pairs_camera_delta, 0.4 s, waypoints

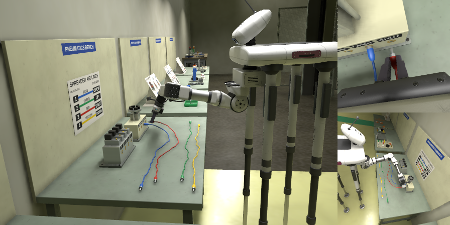R -116 58 1916, -38 88 30, 15 -26 95, 15. Base. Camera 1420, -5 -96 -26

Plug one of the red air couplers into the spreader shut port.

position x=-3 y=-1 z=+3 rotation rx=+0.1 ry=-0.3 rz=+0.2 grip=-15 | base forward=+0 left=+0 turn_left=+0.0
